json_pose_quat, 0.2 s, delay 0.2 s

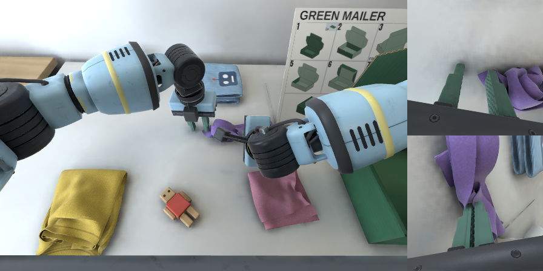R 524 -117 812, 70 1 -72, 72 0 70, 2. L 562 12 796, 0 -14 -99, -18 -97 14, 30. Base. Head 0 54. Camera 201 0 1257, 58 0 -81, 0 -100 0
{"right": {"position": [0.524, -0.117, 0.812], "rotation": [0.263, 0.653, 0.657, 0.270], "gripper": 0.002}, "left": {"position": [0.562, 0.012, 0.796], "rotation": [0.071, 0.994, -0.088, 0.007], "gripper": 0.030}, "base": [0.000, 0.000, 0.000], "head": [0.001, 0.950]}

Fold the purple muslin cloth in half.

{"right": {"gripper": 0.005}, "left": {"position": [0.562, 0.011, 0.793], "gripper": 0.025}}
